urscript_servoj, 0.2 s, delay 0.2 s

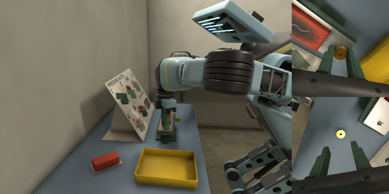R joints 123 16 -81 104 -87 99 -47, 444 -16 913, 0 0 -100, 71 71 0, 42. L joints -34 132 67 113 -78 79 -91, 479 228 890, 1 1 -100, -46 89 0, 25. Torso joints 331. Base. Camera 387 916 1229, 23 -93 -30, -97 -23 -3
servoj([2.1435, 0.2874, -1.4118, 1.8195, -1.5192, 1.7252, -0.8191]) # right
rq_move(157) # right
servoj([-0.5984, 2.3122, 1.1645, 1.9769, -1.3621, 1.3801, -1.5942]) # left
rq_move(197) # left
set_torso([0.331])
set_base([0.000, 0.000, 0.0000])

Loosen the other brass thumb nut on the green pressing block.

servoj([2.1408, 0.2870, -1.4139, 1.8201, -1.5214, 1.7231, -0.8186]) # right
servoj([-0.5628, 2.3196, 1.1138, 1.9801, -1.3438, 1.3456, -0.7167]) # left
rq_move(211) # left
set_torso([0.333])
set_base([0.000, 0.000, 0.0001])
